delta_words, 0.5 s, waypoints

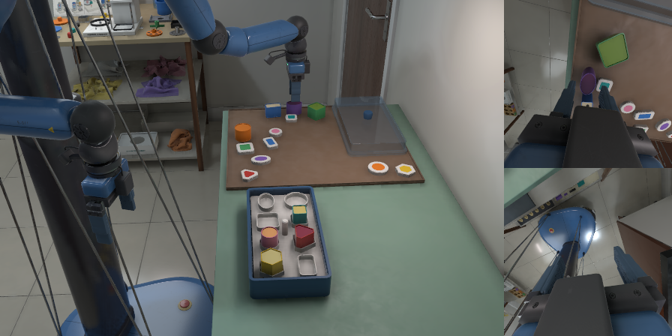R -290 627 750, 0 100 0, -23 0 -97, 94. L 122 713 1484, 0 100 0, 4 0 -100, 46. Base. Camera 793, -2 56 83, 100 3 0

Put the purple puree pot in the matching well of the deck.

R right 0 L left 1 down 37 near 1 cw 1 B500500500
